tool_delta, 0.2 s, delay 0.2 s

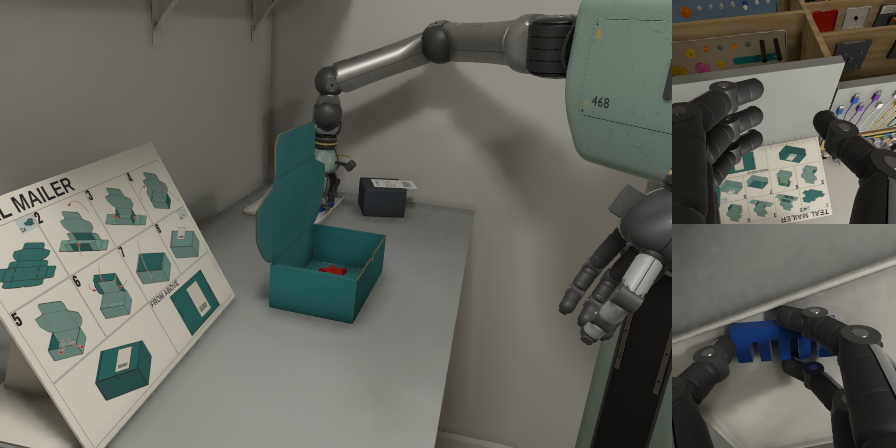R -8 453 1456, 0 100 0, -54 0 -84, 75, tips 0 -47 145, 23 4 145, 0 46 146, -23 4 145. L 282 271 528, -45 89 -2, -35 -19 -92, 39, tips 0 33 145, 23 -24 147, 0 -24 147, -23 -24 146. Base. Camera 1325, 2 33 94, 100 -7 0

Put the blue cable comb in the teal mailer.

R523533443499495500485t500510500i500500501m500485499r500499500 L500500500500500500501t500501500i500500500m500500500r500500500
